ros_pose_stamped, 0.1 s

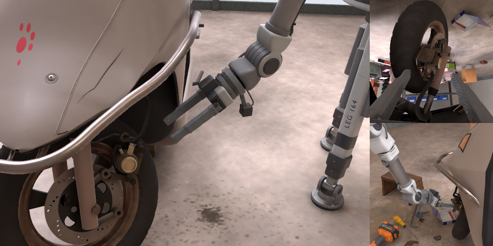R 666 -151 374, 75 -33 -58, 47 88 11, 80. Camera 1151 443 830, -57 -65 -50, -76 65 2
pose: {position: {x: 0.6657, y: -0.1514, z: 0.3742}, orientation: {x: 0.240, y: 0.855, z: -0.064, w: 0.456}}
gripper: {position: 0.0796}

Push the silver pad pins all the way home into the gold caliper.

finished: true
